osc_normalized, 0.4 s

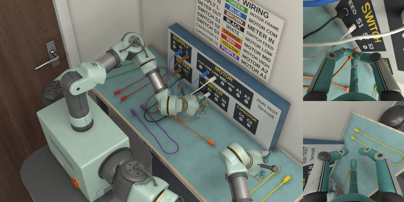R 487 -370 199, 64 -6 -77, -76 7 -64, 30, tips 0 -23 146, 20 11 147, -20 11 147. L 602 32 86, 81 -3 -58, 58 -2 81, 2, tips 0 4 142, 11 -3 144, -11 -4 144. Base. Camera -261 -752 1411, 40 54 -75, 78 -62 -3

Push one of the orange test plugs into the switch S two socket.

[0.000, 0.002, 0.001, 0.000, 0.000, 0.000, 0.58, 0.000, 0.000, 0.000, 0.000, 0.000, 0.000, 0.000, 0.000, 0.000, 0.071, 0.005, -0.028, 0.000, 0.000, 0.000, 0.61, 0.000, 0.000, 0.000, -0.006, -0.007, -0.006, 0.004, 0.001, -0.006, 0.000, 0.000, 0.000]
